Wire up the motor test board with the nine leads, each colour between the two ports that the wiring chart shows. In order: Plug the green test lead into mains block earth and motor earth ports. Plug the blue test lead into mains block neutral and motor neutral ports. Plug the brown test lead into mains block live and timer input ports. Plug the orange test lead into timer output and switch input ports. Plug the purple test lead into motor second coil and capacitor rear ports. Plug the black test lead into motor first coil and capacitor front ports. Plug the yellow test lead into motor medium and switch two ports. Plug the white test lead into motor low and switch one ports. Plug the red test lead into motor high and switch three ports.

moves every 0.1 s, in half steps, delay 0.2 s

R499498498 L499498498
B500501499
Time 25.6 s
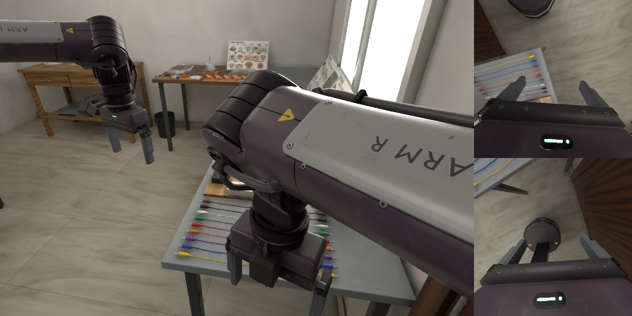C530 R513596311500600500586500450110e542515243 L434587402500600500414500550110e379511349

B501504496
L498500497 B502509493
R497500499 B503513489
B504517485
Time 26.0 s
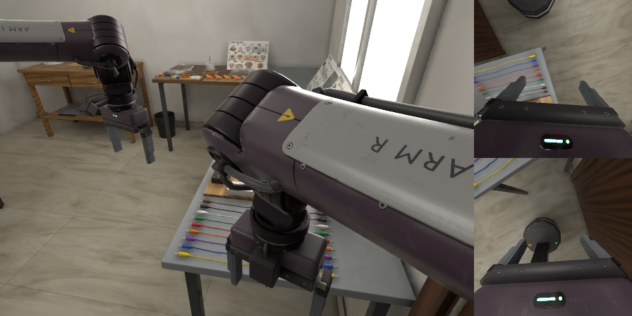C530 R513595311500600500586500449110e540515243 L434587402500600500414500551110e379511351

B505522481
B506526478
B507529475
B508533471
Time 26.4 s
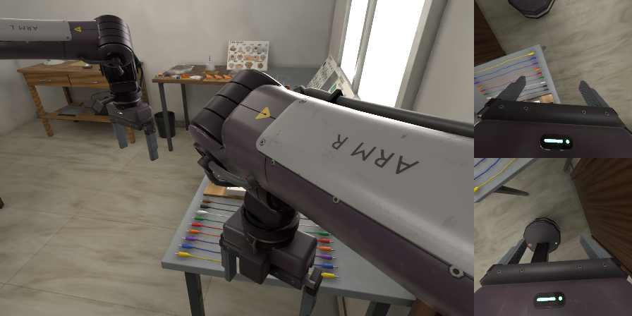C530 R509596312500600500583500444110e533515243 L436587408500600500417500556110e378511360

B509537468
B510540465
B511543462
B512547459
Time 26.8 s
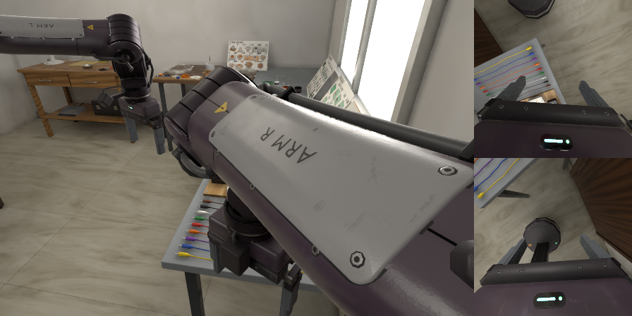C530 R503596315500600500577500436110e521515243 L440587418500600500423500564110e377511375

B513550457
B513552454
B514555452
B515558450
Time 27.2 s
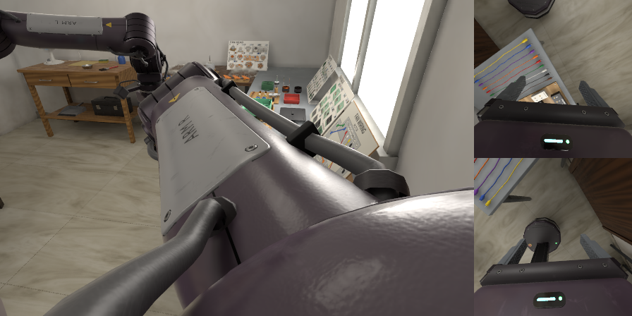C530 R495596321500600500566500425110e504515247 L448587432500600500434500575110e379511397

B516559448
B516561446
B517563445
B517564444
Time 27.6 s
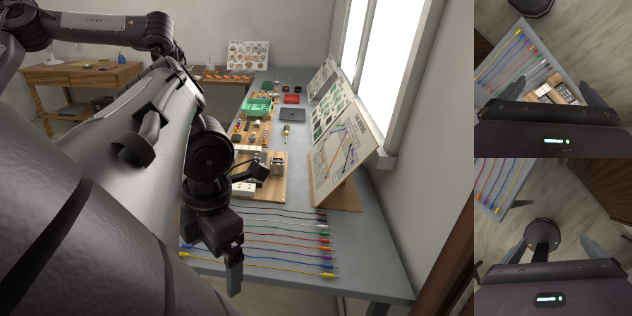C530 R488596327500600500555500417110e484515254 L457587444500600500445500583110e385511421

B518565443
B518566441
B518567441
B518568441
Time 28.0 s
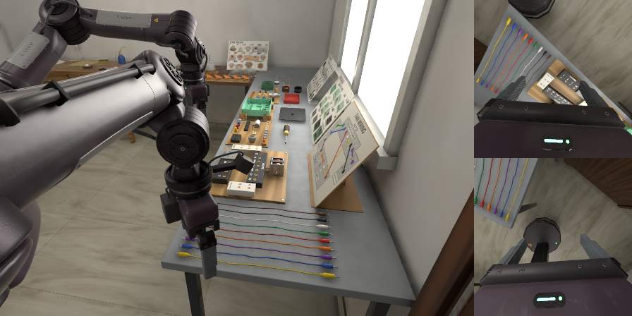C530 R481596336500600500539500408110e464515265 L471587457500600500461500592110e397511447

B519567441
B518566441
B518567442
B518566442
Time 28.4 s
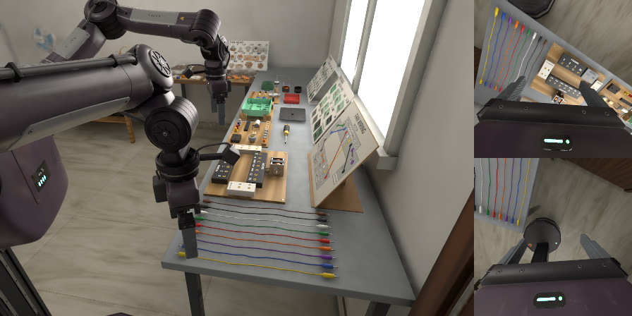C530 R475596348500600500520500402110e446515279 L490588468500600500480500598110e413511471

B518565443
B517564444
B516562445
B516560447
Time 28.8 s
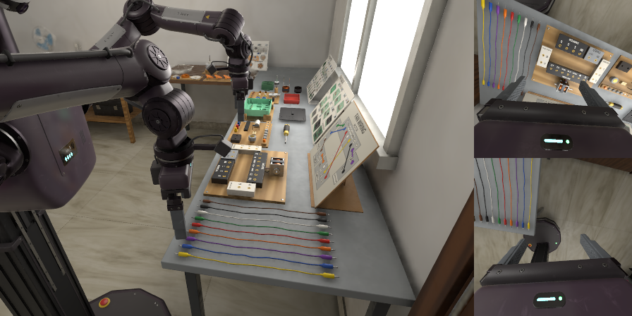C530 R473596358500600500505500400110e431515297 L506587474500600500495500600110e432511492

B516558449
B515556451
B514553453
B513551456
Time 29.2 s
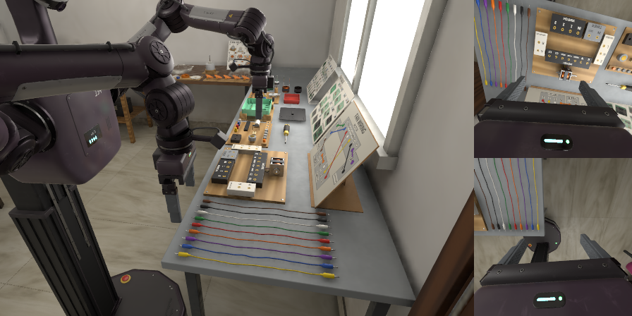C530 R471596368500600500489500401110e421515315 L523587478500600500511500599110e453511507

B512548458
B511545461
B510541464
B509538467
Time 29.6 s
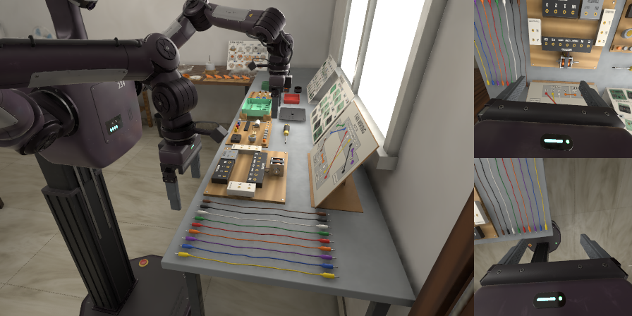C530 R472596378500600500474500403110e414515330 L538588479500600500526500597110e471511517

B508535469
B507531472
B507527476
B506523480
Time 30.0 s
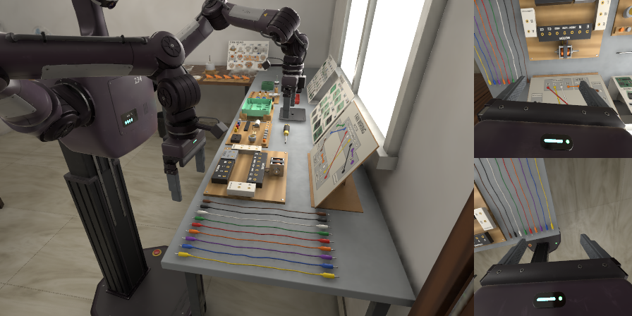C530 R472596384500600500466500406110e410515342 L548588478500600500534500594110e485511522

B504519484
B503515487
B503511491
B502506495
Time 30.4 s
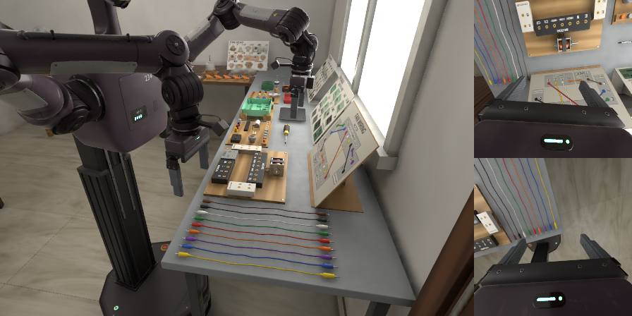C530 R473596387500600500461500408110e409515349 L553588477500600500539500592110e493511525

hold
hold
hold
hold
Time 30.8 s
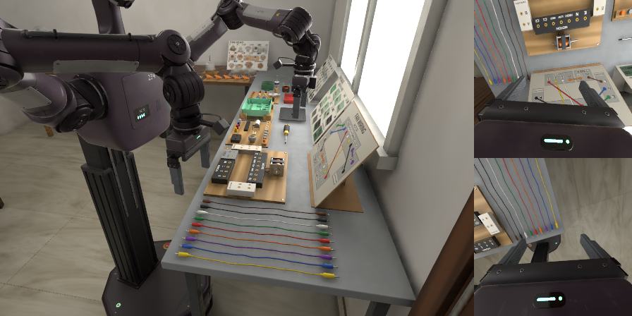C530 R473596387500600500461500408110e409515350 L554588477500600500539500592110e495511525

hold
R501500502499498498460 L496500502500500500460
R507504501499486494460e499494503 L490504498498506501460
R515508500499472487460 L483506492496512502460
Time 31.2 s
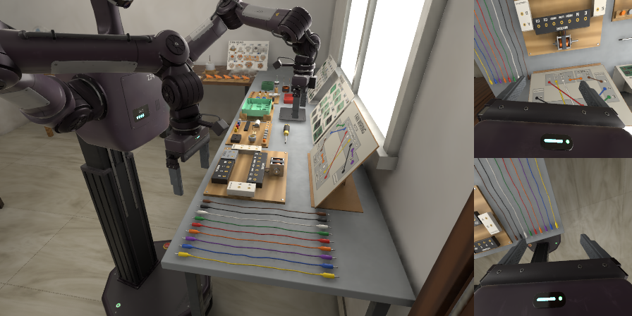C530 R473596387500600500461500408110e409515350 L553588477500600500539500592110e495511525

R526510499498460481500 L477508489496516502500
R530514499496452478460 L471512485495520503500
R535516499495450474460e489514490 L470514483492522502460
R535516499495450474460e486516489 L471514485492522502460
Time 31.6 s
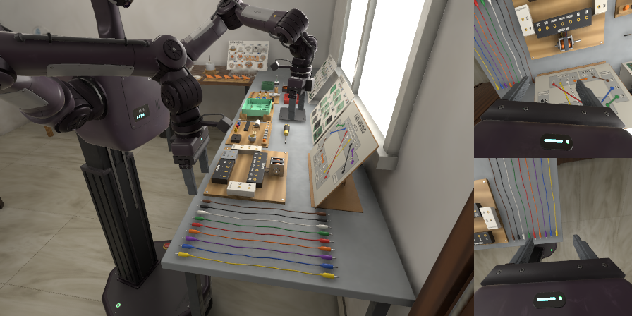C530 R479598387513599500489502401070e407517348 L549590474498600497550503586082e495512528

R535514499492450473460e488518488 L469514486495522503460
R535514499490450474465 L468514484495522503468
R535516499487450473500 L468514484492522502500
R533516500485450472500 L467514486492522502500
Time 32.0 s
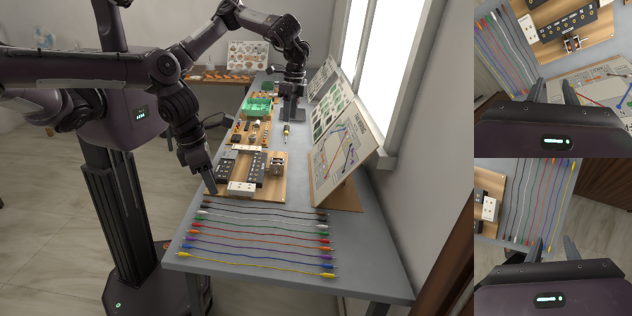C530 R487602386532595503527494404030e403520345 L543593470496600493564508576024e495513532

R533514500484452470500e487548477 L465514487490524502500
R533514500484454470500e486556475 L465512487490524502500
R534516497481456469500e485556478 L465512487490524502500
R534514497476458467500e484556479 L464512488490526502500
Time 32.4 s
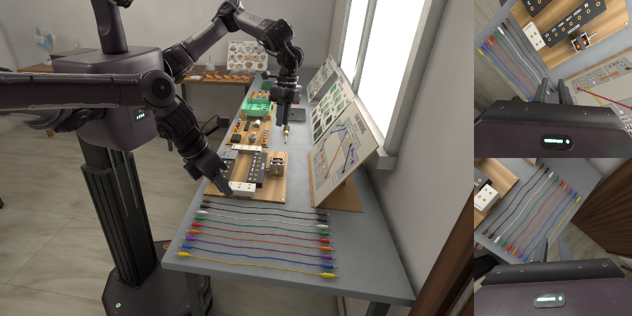C530 R495606386549587508557475422021e400530341 L536597467493599487576514563021e495515536

R532514498473460466500e484544485 L462512489490528502500e508522518
R533514500471464465500e485542487 L460512490489528501500
R533512500468468464500e486546489 L459512492487528501500
R530512499465470463500 L455510494487530501500e504524522
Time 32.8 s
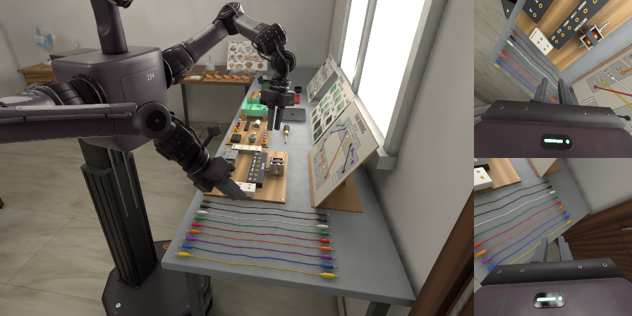C530 R503610386567573510567446449021e396540337 L528600464488598481588519544021e495519541

R529512500461476463500e497542493 L453510493486532502500e506532523
R529510502459482464500e506540495 L453510493486532502500
R530508504455486466500e521540497 L452508496485534500500
R532506503450492468500e537538498 L447508496483536501500
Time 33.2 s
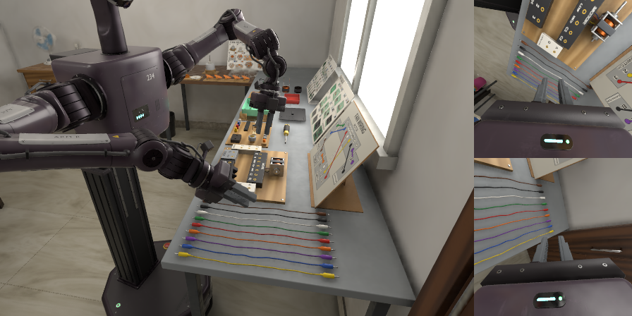C530 R510612386583555506555419480021e395549336 L518602462482595475595523520021e495524547

R531506505448498473500e556536503 L445508495481538502500
R532506507446502479500e573534510 L444508493481542502500
R534506511445506486500e588532519 L442508489480544500500
R539506513444506493500e596528526 L442508485480546500500
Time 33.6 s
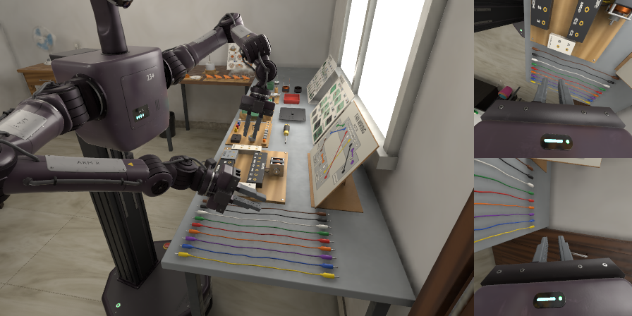C530 R518614386593536490538409516021e406557336 L506604461473591469596524487021e494527552

R544506519444504502500e597514534 L440512479481548502500
R550506523443500511500 L437514474481550502500
R557504524447492518500 L438516467479552503500
R560506525450486525500 L439518460479554503500
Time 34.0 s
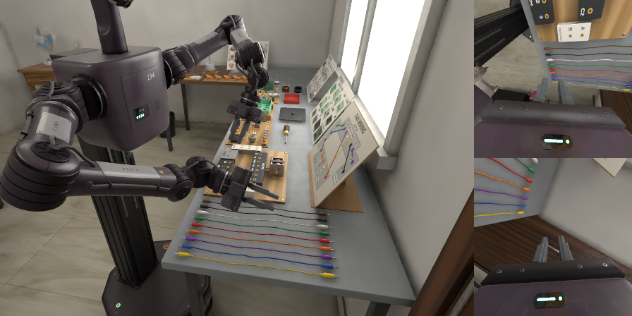C530 R530616391592530473540428557021e426560343 L492607455459585468582519446021e496529550

R561508527456480529500 L442518456482552504500
R564508528461476531500 L445520453485550505500
R564510528465470534500 L450522453485546507500
R562510529468466535500 L453522451485544507500e522502408
